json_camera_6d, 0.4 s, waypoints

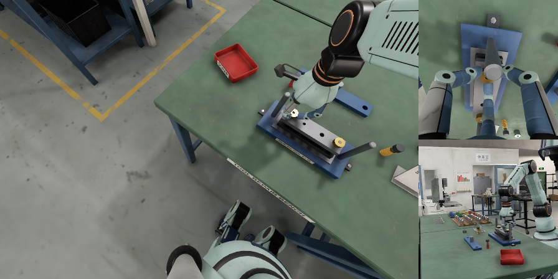R 244 -78 512, 0 37 93, 87 -45 18, 21, tips 0 -19 146, 15 10 145, -15 9 146. Base. Camera 534, 0 -36 -93
{"arm": {"position": [0.244, -0.078, 0.512], "rotation": [-0.485, -0.813, 0.323, 0.875, -0.450, 0.180], "gripper": 0.021, "thumb": [0.000, -0.019, 0.146], "index": [0.015, 0.010, 0.145], "middle": [-0.015, 0.009, 0.146]}, "base": [0.000, 0.000, 0.000]}

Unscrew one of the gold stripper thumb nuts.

{"arm": {"position": [0.243, -0.084, 0.498], "rotation": [-0.522, -0.795, 0.308, 0.853, -0.487, 0.190], "gripper": 0.000, "thumb": [0.000, -0.002, 0.137], "index": [-0.006, -0.003, 0.132], "middle": [0.007, -0.003, 0.132]}, "base": [0.000, 0.000, 0.000]}
